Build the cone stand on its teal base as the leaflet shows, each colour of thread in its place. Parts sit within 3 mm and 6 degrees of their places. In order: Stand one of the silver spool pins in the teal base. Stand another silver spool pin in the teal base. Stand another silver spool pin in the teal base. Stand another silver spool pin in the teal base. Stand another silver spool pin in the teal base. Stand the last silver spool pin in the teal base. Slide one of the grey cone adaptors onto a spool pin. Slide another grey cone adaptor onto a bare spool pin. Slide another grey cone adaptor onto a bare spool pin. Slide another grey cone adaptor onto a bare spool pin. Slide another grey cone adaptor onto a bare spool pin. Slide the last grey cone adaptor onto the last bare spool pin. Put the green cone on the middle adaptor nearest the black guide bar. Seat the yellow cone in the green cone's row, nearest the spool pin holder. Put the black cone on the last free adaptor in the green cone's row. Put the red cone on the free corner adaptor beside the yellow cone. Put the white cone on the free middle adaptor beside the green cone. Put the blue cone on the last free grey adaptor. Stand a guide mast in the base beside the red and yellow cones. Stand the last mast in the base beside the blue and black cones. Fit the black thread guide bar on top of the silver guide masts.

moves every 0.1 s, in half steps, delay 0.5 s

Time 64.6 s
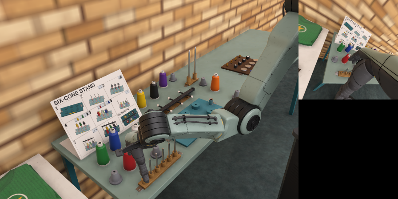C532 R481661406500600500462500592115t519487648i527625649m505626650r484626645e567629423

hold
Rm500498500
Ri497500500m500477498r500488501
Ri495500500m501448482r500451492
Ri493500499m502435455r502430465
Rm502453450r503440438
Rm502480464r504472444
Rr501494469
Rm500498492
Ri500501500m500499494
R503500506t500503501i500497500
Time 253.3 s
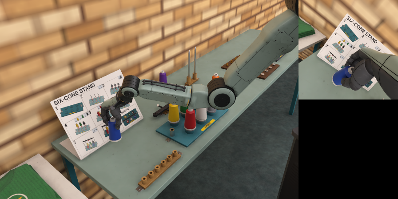C532 R448676489497600502426497567038t520527648i531584650m508584650r487549571e559630461

R594464545r500501499
R598474546500498497500
R598484546500496497500
R599490547
R602494547
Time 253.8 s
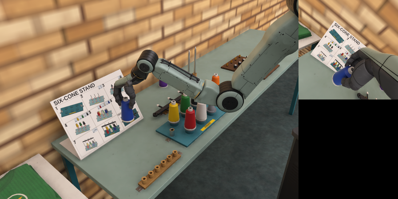C532 R466656497497600502424497565038t520527648i531584650m508584650r487551568e569636464

R601498546500498500500
R601500546
R602500547500498497500
R599500547500498497500
R599500547500498497500
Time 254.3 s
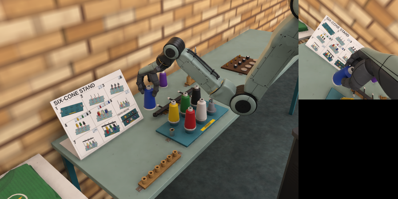C532 R493650510497600502423497563038t520527648i531584650m508584650r487551567e584643468

R599500547500498497500
R598500546501498499500
R599500547501498499500
R601500546
R601502546499498499500
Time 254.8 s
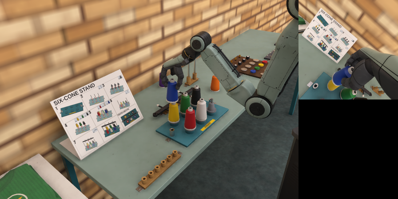C532 R520650523497600502421497562038t520527648i531584650m508584650r487551567e601648467

R598506546499496499500
R594514545
R587528541
R565540531501498499500
R540548520
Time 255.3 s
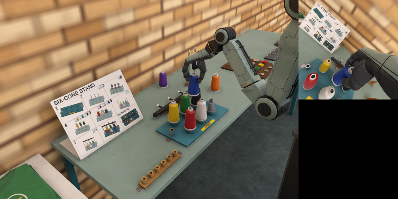C532 R548650535497600502420496560038t520527648i531584650m508584650r487551567e612649465

R520546508
R506534503
R500520500
hold
hold
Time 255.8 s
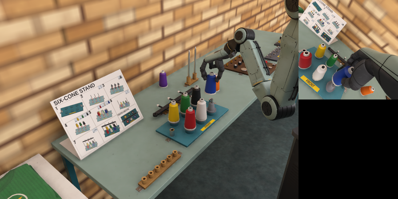C532 R570657546497600502418496558038t520527648i531584650m508584650r487551567e617649463

R500500500
hold
hold
hold
R500506500
R501516499
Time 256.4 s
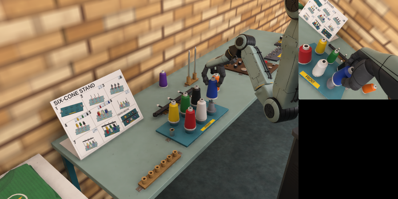C532 R572664547497600502418497558038t520527648i531584650m508584650r487551567e618650459

R501526499
R500536500
R500546500
R500550500
R501548499
R501542499
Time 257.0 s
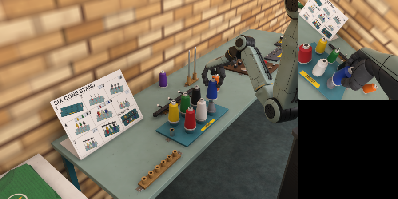C532 R572666546497600502418497558038t520527648i531584650m508584650r487551567e618650458

R500530500
R499520499
R499512499
R500508500
hold
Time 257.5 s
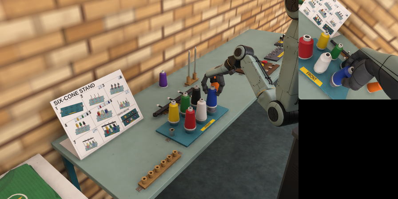C532 R572678546497600502418497558038t520527648i531584650m508584650r487551567e619650453

hold
hold
Rt501511498i499494499m500494498
R500498500t500504500i500498500m500498500
R500496500t500499500i500501500m500501500
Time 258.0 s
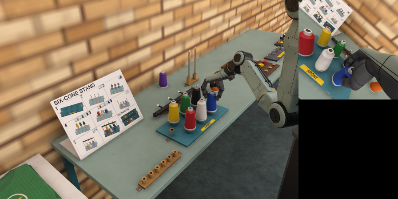C532 R572684546497600502418497558038t520527648i531584650m508584650r487551567e620650451

R500494500
R500490500i500501500m500501500
R500482500t500499500i500501500m500501500
R501464499t500497500i500503500m500503500
R500446503t500494500i500507500m500507500r500499504
R499432516500504500500m500507500r500498506
R497426534500510500500t500496500r500499507
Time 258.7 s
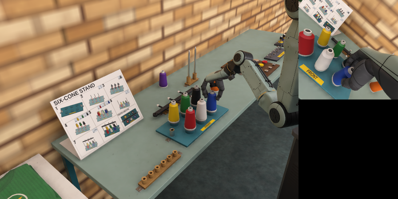C532 R572683546497600502418497558041t520525649i531586650m508586650r487551567e620650451

R495442565500514500500i499502500r500499507
R493462592500518500500r500499506
R494474606500518500500r500499505
R494476606501518501500
R494478606504520501500
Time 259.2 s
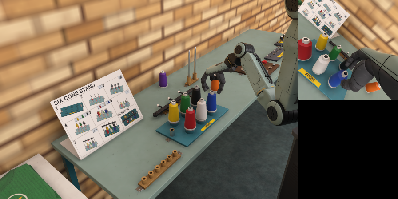C532 R572672548497600502419496559052t520520649i531592650m508592650r487550570e619650456

R494478606504520501500
R494478606503520500500
R494480606503520500500
R492480608504518501500
R494478606504518501500
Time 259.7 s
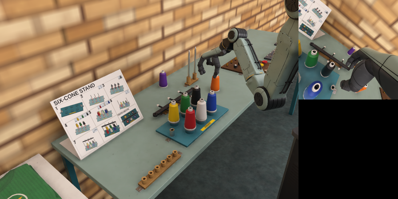C532 R570660572497600503429496571056t520519649i530594650m508594650r487549579e613647479

R494478606504520501500
R494480606504520501500
R494480606504520501500
R494480606504520501500
R494480600504518501500
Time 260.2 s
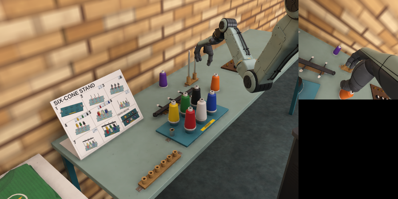C532 R568654601497600504444495582056t520519649i530594650m508594650r487549580e608638502

R492482593506516500500
R495484579506514500500
R496488561503510500500
R497492542503506500500
R497496525
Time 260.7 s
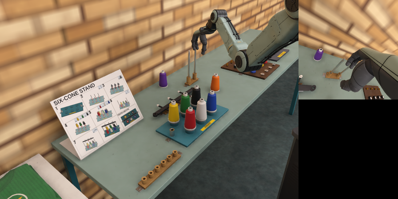C532 R566648631497600506460493591056t520519649i530594650m508594650r487549580e603622523

R500500511
R500502503
hold
hold
R500500500
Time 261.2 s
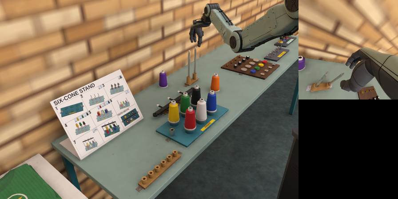C532 R565644650497600507470492595056t520519649i530594650m508594650r487549580e600606537

hold
hold
R499516501t500504500i500497500m500496500
R500534503t500507500i500493500m500492500
R499550501t500510500i500490500m500490500
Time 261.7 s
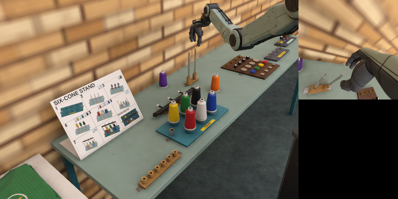C532 R565644652497600509470491595056t520519649i530594650m508594650r487549580e600605537

R500560500t500511500i500489500m500494500
R501562499t500503500i500495500m500494500
R501554499t500503500i500496500m500496500
R500538500t499500500i500499500m500499500
R500522500t500506499i500496499m500498499r500500499
R500510500t500502500i500499500m500499500r500499500
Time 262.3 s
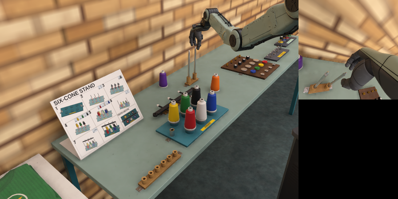C532 R565652652497600508470491595039t520526649i530585650m508585650r487549580e600605537

R500504500t500502500i500499500m500498500
Rt500507499i500497500m500496499r500500498
Rt500500501i500501500m500499500r500501500
Rt500499500i500501500m500501500
Rr500500502
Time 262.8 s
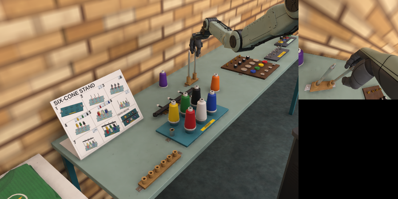C532 R565664652497600508470491595028t520532648i530579650m508581650r487549579e600606536

Rt500502500i500499500m500498500
Rt500505500i500496500m500495500
Ri500496500
Rt500505500i500496500m500495500
Rt500504500i500496500m500495500
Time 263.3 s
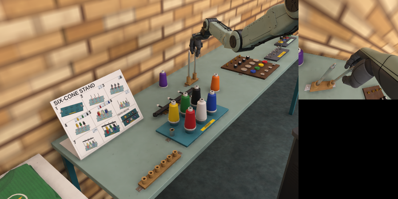C532 R565664652497600509470491595027t519533649i531579650m508579650r487549579e600606536

Rt500504500i500496500m500495500
Rt500504500i500495500m500495500
Rt500504500i500495500m500495500
Rt500504500i500495500m500495500
Rt500504500i500495500m500495500
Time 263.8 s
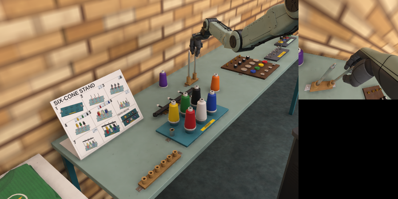C532 R565664652497600509470491595016t520539649i531575650m508573650r487548580e600606536

Rt500501500i500499500m500499500
Rt500504498i499498499m500499499r500500499
Rt501509497i499497498m500498498r500500496
Rt501510496i499495498m500496497
R500498500t501509497r500500496
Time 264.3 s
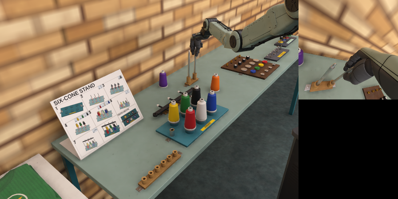C532 R565664652497600509470491595004t520544649i531568650m508566650r487548580e600606536

R500488500t501509497r500500497
R500476500i499494498m499497499r500500497
R500460500r500500497
R499446499r500501497
R496426499
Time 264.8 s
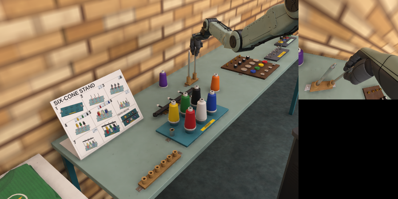C532 R565664652497600508470491595001t520546648i531568650m508564649r487548576e600606536

R490410496m500499500r500501497
R474404489500498500500
R456410479r500501497
R436424471499498499500
R421438464
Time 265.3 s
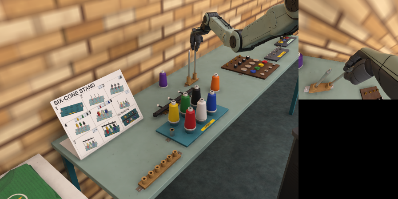C532 R565654652497600509470491595000t519547648i531567650m507563648r487549572e600606536

R413450457t502508498r500501499
R412462450499498501500
R412472447
R411480443499498499500i498493498
R415486438
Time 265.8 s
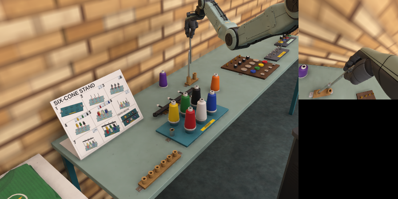C532 R553631647497600509469491595000t519547648i531568650m507563649r487550568e595603537

R416492434500498500500
R419496428500496500500
R423498424
R430498420499498501500
R434498416
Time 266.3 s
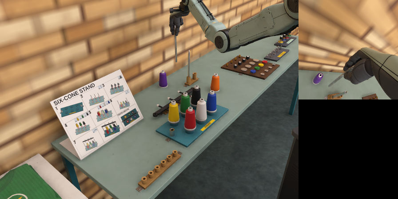C532 R529622632498600509468491594000t519547648i531568650m507563649r487551567e581603532

R441502411499498499500
R449500407499496499500
R457500401t503508498i498492497
R465498398
R475500397500498500500
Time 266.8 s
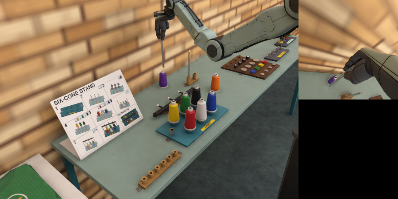C532 R508621612497600509466491594000t519547648i531568650m507563649r487551567e571608521

R482500395
R491500393497498500500
R499500393499496499500
R509500394
R516502395
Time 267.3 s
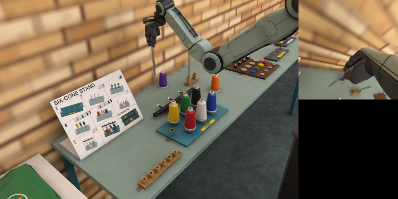C532 R495621585497600509464490593000t519547648i531567650m507563649r487551567e564616507

R522504395496498499500
R526508397t503509497m501500500
R531512398499498499500
R535518399499498499500
R539526404499498499500
